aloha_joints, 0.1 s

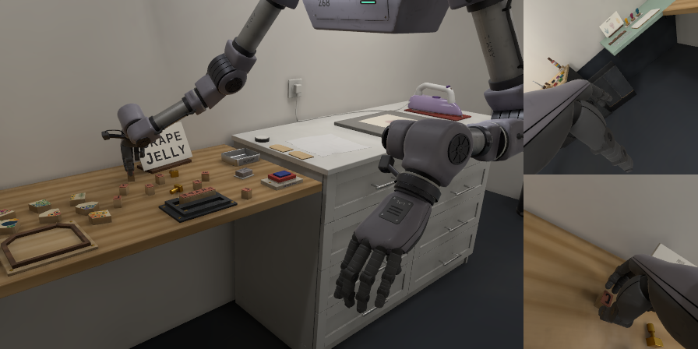R joints 8 33 45 -3 -62 102, 312 -698 39, 0 0 -100, -30 -95 0, 32, tips 15 23 124, 23 70 125, 5 70 125, -11 40 66, -27 38 59. L joints -26 17 125 9 -61 11, 346 327 166, 0 0 -100, -100 0 0, 96, tips 15 12 123, 26 -105 124, 5 -106 125, -16 -106 122, -40 -102 103. Torso joints 647. Base. Camera 829 673 544, -58 -74 -35, -79 61 1
[-0.447, 0.303, 2.180, 0.156, -1.073, 0.195, 1.00, 0.015, 0.012, 0.123, 0.026, -0.105, 0.124, 0.005, -0.106, 0.125, -0.016, -0.106, 0.122, -0.040, -0.102, 0.103, 0.132, 0.583, 0.793, -0.061, -1.080, 1.781, 0.34, 0.015, 0.023, 0.124, 0.023, 0.070, 0.125, 0.005, 0.070, 0.125, -0.011, 0.040, 0.066, -0.027, 0.038, 0.059, 0.647, 0.000, 0.000, 0.000]

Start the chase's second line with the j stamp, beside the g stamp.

[-0.447, 0.303, 2.180, 0.156, -1.073, 0.195, 1.00, 0.015, 0.012, 0.123, 0.026, -0.105, 0.124, 0.005, -0.106, 0.125, -0.016, -0.106, 0.122, -0.040, -0.102, 0.103, 0.159, 0.569, 0.732, -0.083, -1.042, 1.785, 0.27, 0.015, 0.025, 0.124, 0.023, 0.066, 0.125, 0.005, 0.065, 0.125, -0.011, 0.040, 0.066, -0.027, 0.038, 0.060, 0.647, 0.000, 0.000, 0.000]
